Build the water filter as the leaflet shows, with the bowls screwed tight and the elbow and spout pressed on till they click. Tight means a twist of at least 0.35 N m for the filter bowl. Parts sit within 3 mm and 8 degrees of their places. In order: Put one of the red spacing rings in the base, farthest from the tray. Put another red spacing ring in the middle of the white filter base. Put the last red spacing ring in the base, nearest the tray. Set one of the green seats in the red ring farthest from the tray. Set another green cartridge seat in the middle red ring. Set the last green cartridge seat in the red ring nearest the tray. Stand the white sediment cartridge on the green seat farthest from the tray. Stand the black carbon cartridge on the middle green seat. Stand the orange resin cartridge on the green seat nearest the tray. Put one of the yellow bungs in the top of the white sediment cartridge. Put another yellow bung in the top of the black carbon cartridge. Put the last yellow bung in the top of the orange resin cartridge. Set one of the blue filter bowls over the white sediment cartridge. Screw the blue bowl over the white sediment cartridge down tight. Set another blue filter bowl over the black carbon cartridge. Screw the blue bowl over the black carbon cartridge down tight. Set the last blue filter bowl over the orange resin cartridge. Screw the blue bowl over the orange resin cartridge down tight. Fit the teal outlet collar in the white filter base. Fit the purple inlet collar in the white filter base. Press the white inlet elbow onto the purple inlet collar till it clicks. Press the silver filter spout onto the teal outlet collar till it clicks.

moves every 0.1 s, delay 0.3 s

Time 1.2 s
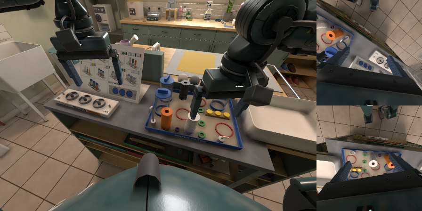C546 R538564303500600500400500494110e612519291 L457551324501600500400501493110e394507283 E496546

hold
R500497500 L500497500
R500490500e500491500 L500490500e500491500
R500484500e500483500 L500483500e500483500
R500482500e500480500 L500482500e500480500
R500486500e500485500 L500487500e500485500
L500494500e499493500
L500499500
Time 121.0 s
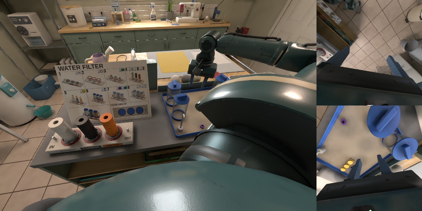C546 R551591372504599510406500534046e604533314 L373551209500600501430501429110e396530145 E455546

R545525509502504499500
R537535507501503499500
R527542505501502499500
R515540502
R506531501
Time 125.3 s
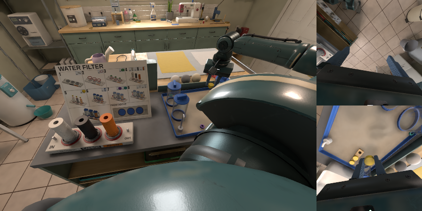C546 R566592376507599512409502542028e607533309 L373551209500600501430500429110e396530145 E455546

R447497489
R447497488
R447496487499499500500
R447496486
R448496486500499500500
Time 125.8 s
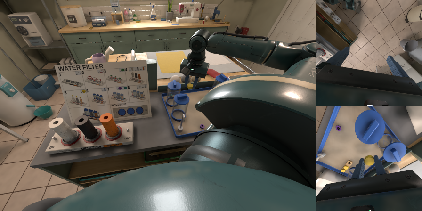C546 R537589370507599513408501540028e597535323 L373551209500600501430500429110e396530145 E455546

R448496486500498500500
R448496485e458503527
R448496484
R448495484500499501500
R449497484
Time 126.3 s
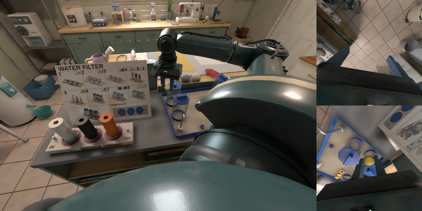C546 R508587362507599513407501538028e578540340 L373551209500600501430500429110e396530145 E455546

R449496483500499500500
R449496483501498500500
R449496482
R449496481
R450496481500499501500e450493498
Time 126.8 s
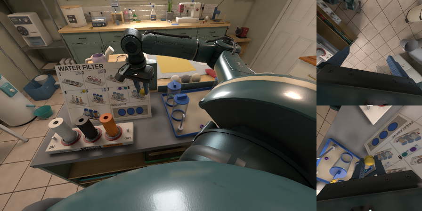C546 R480585353506599512407501537028e551542351 L373551209500600501430500429110e396530145 E455546

R449496480e450484495
R450496479500499500500e451487490
R450496479500499500500e451491486
R450496479500498501500
R450496478
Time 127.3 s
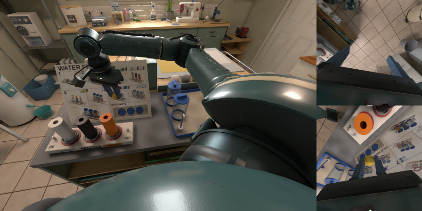C546 R452583343506599513406501535029e522538351 L373551209500600501430500429110e396530145 E455546

R451496477
R451496477500499501500
R451498477500498501500
R452503477
R455509478
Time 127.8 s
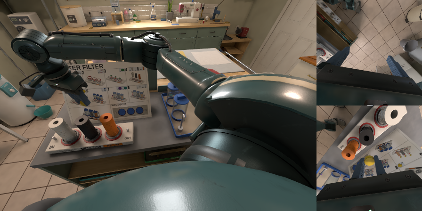C546 R425581330506599513406501533029e495535340 L373551209500600501430500429110e396530145 E455546

R467517484501499501500
R480521491
R492515497
hold
hold
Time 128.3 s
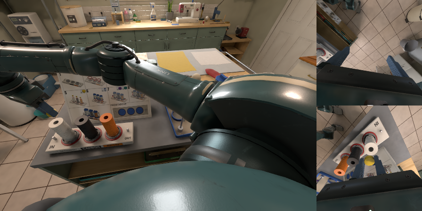C546 R402584318505599513405501531029e474536319 L373551209500600501430500429110e396530145 E455546

hold
R500504500
R500508499500500499500
R500509499
R500508500e500500500
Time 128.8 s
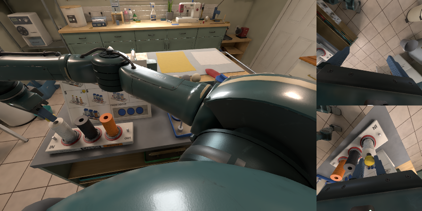C546 R400588317504599513405500531029e472538317 L373551209500600501430500429110e396530145 E455546

R500509501
R500509501
R500506500
hold
hold
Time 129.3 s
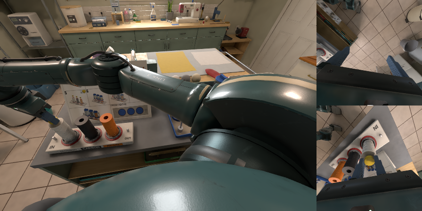C546 R400593317505599514405501531029e472539317 L373551209500600501430501429110e396530145 E455546

R501500500500500500511
hold
hold
hold
hold
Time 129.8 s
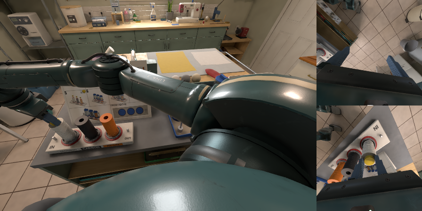C546 R400594317505599513405501531037e472540317 L373552209500600501430500429110e396530145 E455546

R500496500
R500491500
R500482499
R503474500500499500500
R516468502500496500500
R530469505500493500500
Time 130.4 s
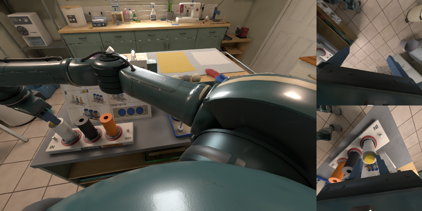C546 R400592317505599513405501531040e472539317 L373551209500600501430500429110e396530145 E455546

R543481508500491500500e537491541
R551496509500489499500e544499542
R555504510500488499500
R555505510499488499500
R554505510499488499500
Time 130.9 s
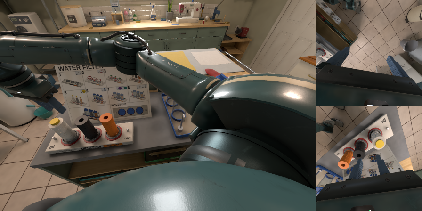C546 R417578320503599515401500517040e487533334 L373551209500600501430501429110e396530145 E455546

R554505510500488499500
R554506511500488499500
R555506512499488499500
R554505512499488499500e558503511
R554505512500488499500e559500507
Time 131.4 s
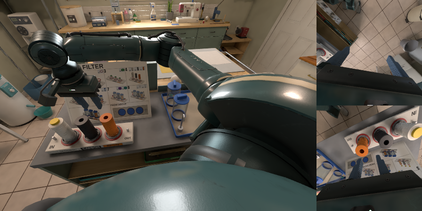C546 R443580326499599515400500497040e509536347 L373551209500600501430501429110e396530145 E455546

R553505513500488500500
R553505514500488500500
R553505514499488499500
R553505514499488499500
R552505514500488500500
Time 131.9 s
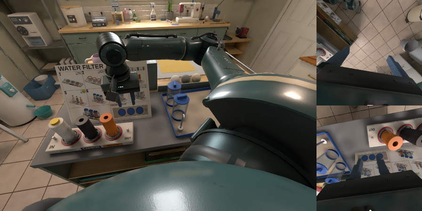C546 R472583333496599514403500474040e541538352 L373551209500600501430501429110e396530145 E455546

R552505515500488500500
R552504516500488500500
R552504516500488500500
R551504516500488499500
R551504517500488499500
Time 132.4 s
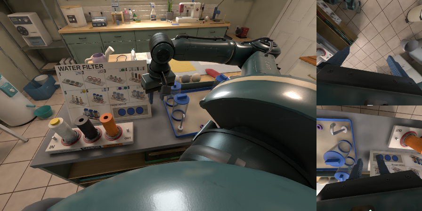C546 R501585341493599512412500453040e576539342 L373551209500600501430501429110e396530145 E455546

R551505518501488500500e537497453
R552505518501487500500
R551504518500487500500
R551504519500488500500
R550504519501488500500e513500469
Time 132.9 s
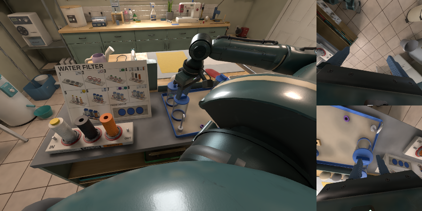C546 R529587350490599511425500434040e602535317 L373551209500600501430501429110e396530145 E455546

R551504520501488499500e510502475
R551504520501488499500e506502482
R550505521501487500500
R550505521501487500500
R550504521500488499500
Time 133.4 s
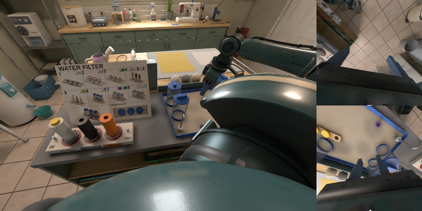C546 R557590361488599508442500419040e611535299 L373551209500600501430501429110e396530145 E455546

R550504521500488499500
R549504523501488499500e498506508
R549504523501488499500
R548507523501488499500
R545515522501488499500
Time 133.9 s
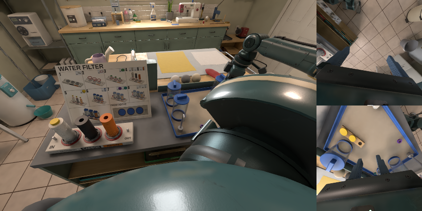C546 R584592372486599505462499408040e612535296 L373551209500600501430501429110e396530145 E455546

R538526519501490499506
R523539513501494499500
R510548507
R502543503500499499500
R500533501
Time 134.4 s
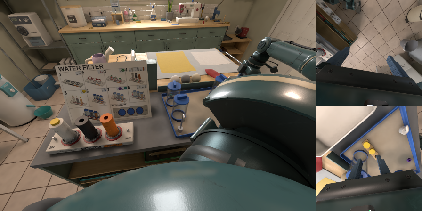C546 R607601383486599502481500402046e608538306 L373552209500600501430501429110e396530145 E455546

R499518500
hold
hold
hold
R500505500
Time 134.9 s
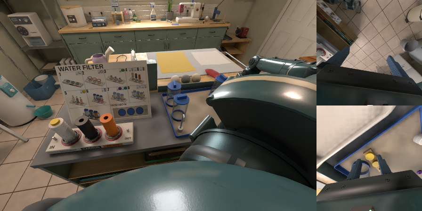C546 R609618384486599502483500401046e605541312 L373552209500600501430501429110e396530145 E455546

R499510500499500499500
R499515501
R499518501
R500513500
R500506500
